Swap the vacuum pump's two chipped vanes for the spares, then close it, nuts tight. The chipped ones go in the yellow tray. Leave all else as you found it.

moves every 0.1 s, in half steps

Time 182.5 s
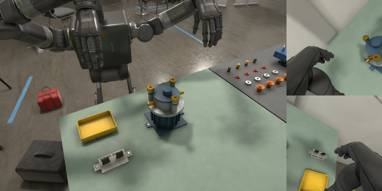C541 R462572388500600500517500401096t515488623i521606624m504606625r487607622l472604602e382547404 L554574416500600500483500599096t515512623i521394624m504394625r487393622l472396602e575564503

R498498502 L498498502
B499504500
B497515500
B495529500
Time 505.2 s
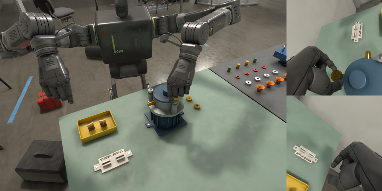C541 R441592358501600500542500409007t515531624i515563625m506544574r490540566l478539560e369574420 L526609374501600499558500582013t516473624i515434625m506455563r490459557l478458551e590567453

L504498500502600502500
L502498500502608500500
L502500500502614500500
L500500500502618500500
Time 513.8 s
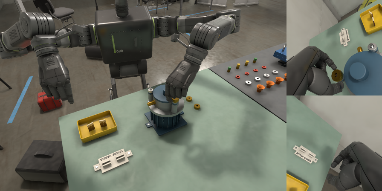C541 R441592358501600500542500409007t515531624i515563625m506544574r490540566l478539560e369574420 L526610373501600500568500573019t516477624i515430625m507456566r490458558l478459552e591571451

L500498502500400502500m500500506r500501506l501501503e487444514
L500496502500398500500m500500505
L500498502500396500500r500499503l501501503
L498498502500390500500r500500502e439446468
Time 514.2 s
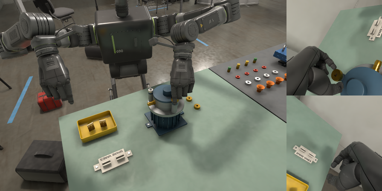C541 R441592358501600500542500409007t515531624i515563625m506544574r490540566l478539560e369574420 L526610373500600500507500600020t515478624i515429625m507457573r490459564l479460556e587560452

L498498502500386500500r500500502
L500496500500382498500l500500502e408450450
L500496500500382498500r500500501
L500498502500380500500e392468448
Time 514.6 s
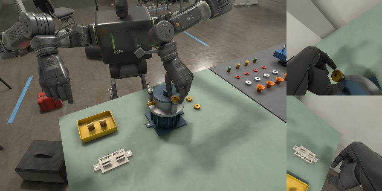C541 R441592358501600500542500409007t515531624i515563625m506544574r490540566l478539560e369574420 L526610373500600499435500576020t515478624i515429625m507457574r490460566l479461559e571551443

L500500504500380500500
L500498504502380500500e398500450
L500498504502382500500
L500498504502380500500
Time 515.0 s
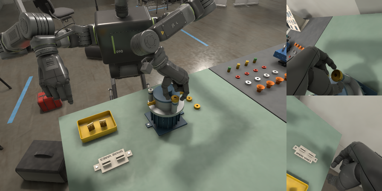C541 R441592358501600500542500409007t515531624i515563625m506544574r490540566l478539560e369574420 L526609373500600499400500505020t515478624i515429625m507457574r490460566l479461560e552550434

L502500504502384500500e420532459
L500500504502400500500e419516475
L500496502500440500500e438500490
hold
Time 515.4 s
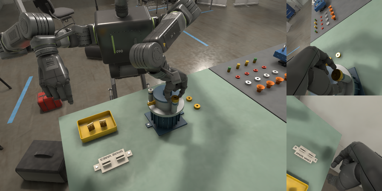C541 R441592358501600500542500409007t515531624i515563625m506544574r490540566l478539560e369574420 L526610373500600500418500443020t515478624i515429625m507457574r490460566l479461560e537554429

hold
L504498504500500500500
hold
hold
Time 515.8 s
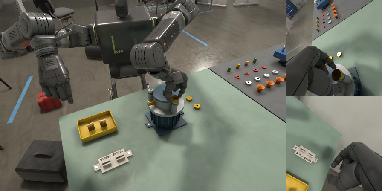C541 R441592358501600500542500409007t515531624i515563625m506544574r490540566l478539560e369574420 L526610373500600500419500442020t515478624i515429625m507457574r490460566l479461560e537553429

L500498502498504502500t500499500i500501500
L500498502498506502500t500493500i500506500
L502498502500510500500t500488500i500512500
L502498502500518500500t500488500i500507500
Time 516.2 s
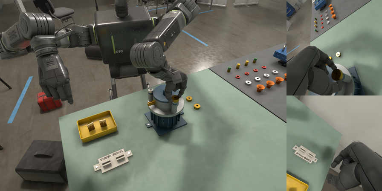C541 R441592358501600500542500409007t515531624i515563625m506544574r490540566l478539560e369574420 L526610373500600499417499444015t515474624i515431626m507457574r490460566l479461560e538553429

L500498502500552500500t500498499i500504499
L502500502500590500500t501491497i502511496m500500498r500500497l500500498
L502500504500612500500t501485494i503519493m500500497l501500497e556452544
L502498504500618500500t501484495i504519494m500500497r500500497e580470543
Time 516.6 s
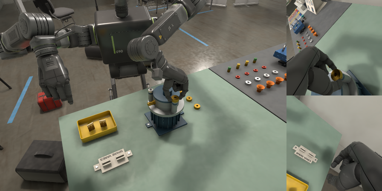C541 R441592358501600500542500409007t515531624i515563625m506544574r490540566l478539560e369574420 L526610373500600500400500493011t516471624i515434625m507457572r490460564l479461558e545546435

L502496502500616500500t501482494i503520494m500500497r500500497l501499497
L500496500500618500500i503519494m500500497r500500497
L500496502498618500500m500500497r500500497l500500498
L500496502498618502500m500500497r500500497l500500498e602518552
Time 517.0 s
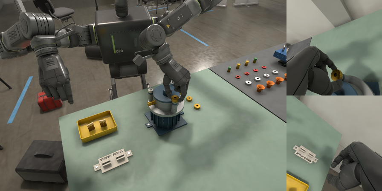C541 R441592358501600500542500409007t515531624i515563625m506544574r490540566l478539560e369574420 L526610373501600500426500567011t515471624i515434625m507457568r490460561l479460555e564545444

L500496502500616502500
L500496502500616500500m500500497r500499497l500499498
L500496502500610500500e581554537
L500496502498604500500
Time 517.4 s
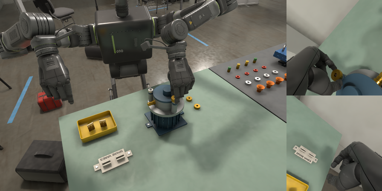C541 R441592358501600500542500409007t515531624i515563625m506544574r490540566l478539560e369574420 L526610373500600500486500599011t515472624i515434625m507457565r490459558l479460552e582553452

L500496502498600502500m500499498r500499499l500499499
L498496502500596502500e540576498
L498496500500596500500e527596475
L500496502500598500500m500499499r499499499
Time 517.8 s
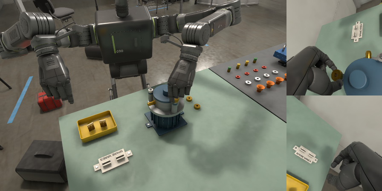C541 R441592358501600500542500409007t515531624i515563625m506544574r490540566l478539560e369574420 L526610373500600500557500582012t516472624i515435625m507456563r490458557l478459551e590568452

L500498502500602500500
L498496502500610500500t498481494
L498496504500614500500
L498496504500596500500t494482494
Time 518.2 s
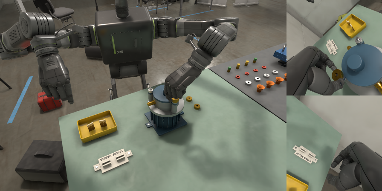C541 R441592358501600500542500409007t515531624i515563625m506544574r490540566l478539560e369574420 L526610373500600500597500525012t520471624i515434625m507455562r490458556l478458551e585579442

L498496504500568500500e450506456
L502498500498470500500
L502498498
Lt492482494
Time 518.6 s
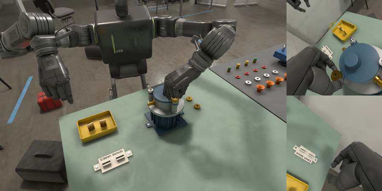C541 R441592358501600500542500409007t515531624i515563625m506544574r490540566l478539560e369574420 L526610374499600500598501521011t517471624i516435625m507455562r490458556l478458551e585579442

L502498496500498498500
R500498498
L502498496500510498500
L502498496498528498500
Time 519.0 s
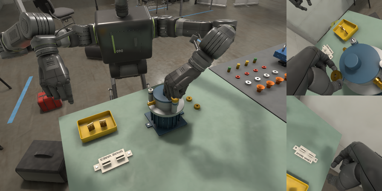C541 R441592358501600500542500409007t515531624i515563625m506544574r490540566l478539560e369574420 L526610374499600500598501521012t517472624i516436625m507455562r490458556l478458551e584579442

L502498496498544498500
L502498496498548498500
L502498498498540498500
L502498498498522498500t490482494
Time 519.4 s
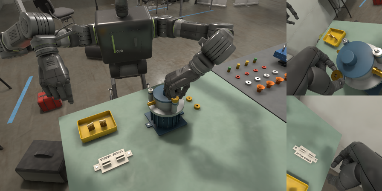C541 R441592358501600500542500409007t515531624i515563625m506544574r490540566l478539560e369574420 L526610374499600500600501490011t522471624i515435625m507455562r490458556l478458551e578581436

hold
L502498498500502498500
Lt487482494i503519494
hold
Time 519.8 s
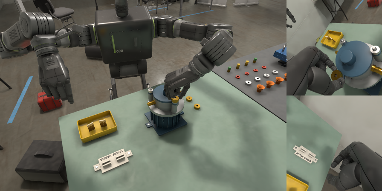C541 R441592358501600500542500409007t515531624i515563625m506544574r490540566l478539560e369574420 L526610374499600500599501486011t522471624i515435625m507455562r490458556l478458551e577581435

L500498502500500500500
hold
hold
hold
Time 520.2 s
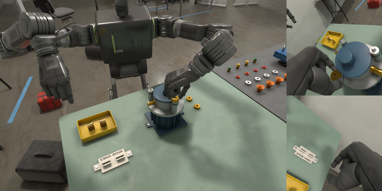C541 R441592358501600500542500409007t515531624i515563625m506544574r490540566l478539560e369574420 L526610374498600501599502487011t520471624i515435625m507455562r490458556l478458551e578581435

hold
hold
hold
Lt493490497i502511497
L500498492t499498500i501502500
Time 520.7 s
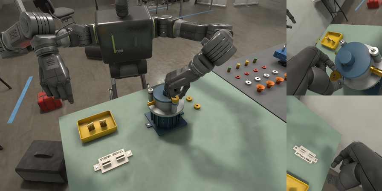C541 R441592358501600500542500409007t515531624i515563625m506544574r490540566l478539560e369574420 L526610374498600501599502486011t519471624i515435625m507455562r490458556l478458551e578581435

L500498492496500496500t500501500i500499500
Lt499501500i500499500
Lt497501499i499499499
Lt499501500i500498500
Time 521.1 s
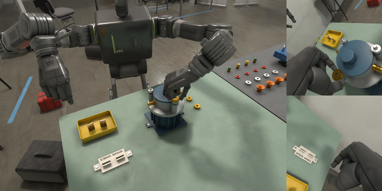C541 R441592357501600500542500409007t515531624i515563625m506544574r490540566l478539560e369574420 L526610373500600500599500486016t519474624i515433625m507455562r490458556l478458551e577581435

Lt498507500i500493500m500501503r500501502l500501502
Lt496510500i500491500m500502507r500501504l501503503
Lt497507500m499501508r501503505l501502505
Lt498503500i500497500m499501507r500501506l500501503
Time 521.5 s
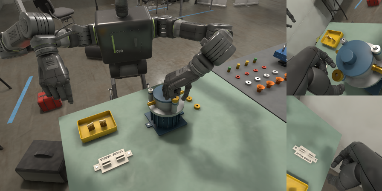C541 R441592358501600500542500409007t515531624i515563625m506544574r490540566l478539560e369574420 L526610373500600500599500486027t516483624i515424625m506457570r490460561l479461555e577581435

Lm500500505l500500502
Lm500500503r500499503l501500502
L500496502r500500502l501500502
L500492502r500500502
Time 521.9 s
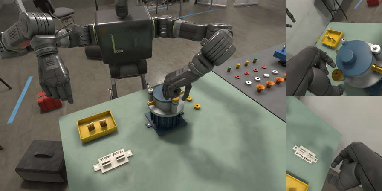C541 R441592358501600500542500409007t515531624i515563625m506544574r490540566l478539560e369574420 L526610373500600500599500486028t516483624i515424625m506457574r490460565l479461558e577581435

L502478504500488500500m500500501l500500502
L508452510500462500500
L525438525500436500500
L552454552500420500500e590478596
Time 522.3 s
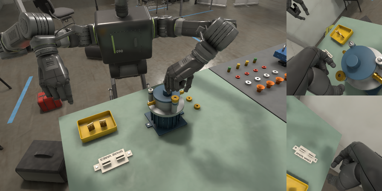C541 R441592357501600500542500409007t515531624i515563625m506544574r490540566l478539560e369574420 L529601376501600500599499516028t516483624i515424625m506457574r490460566l478461559e582577440

L575480573500412502500e605490624
L587494583500412502500e597498636
L587498583500410502500e579504635
L583500581500412500500e561510630
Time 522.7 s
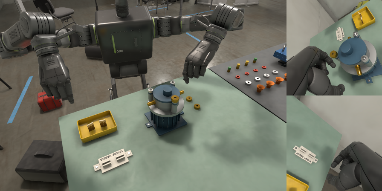C541 R441592358501600500542500409007t515531624i515563625m506544574r490540566l478539560e369574420 L546600391500600500572500569028t516483624i515424625m506457574r490460566l478461559e601576466

L579514577500416500500e545516620
L565542567500430500500
L546572548502450500500
L525600527502472500500
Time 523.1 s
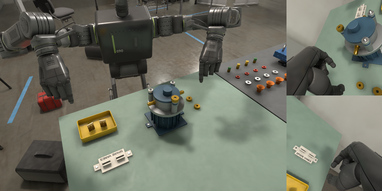C541 R441592358501600500542500409007t515531624i515563625m506544574r490540566l478539560e369574420 L558610403500600499536500593028t516483624i515424625m506457574r490460566l478461559e609581487

L508612508
L500616502
L498610502
L498594502
